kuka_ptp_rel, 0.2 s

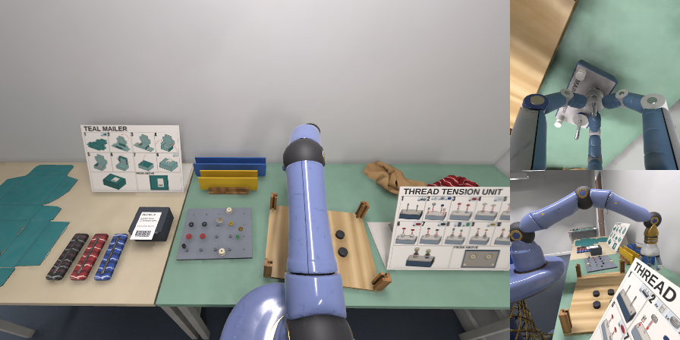R joints 17 62 -20 60 20 61 -15, 601 -275 69, -1 0 -100, 93 -37 -1, 23, tips 0 -21 132, 17 10 132, -15 9 132. Torso joints 580. Base. Camera 19 125 789, 69 -22 -69, -31 -95 0

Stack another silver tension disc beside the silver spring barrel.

PTP_REL {A1 0.06, A2 0.78, A3 0.23, A4 0.22, A5 0.12, A6 -1.01, A7 -0.07}
GRIP(8.1)
SET_middle({middle_x -1.3, middle_y 0.0, middle_z 0.5})
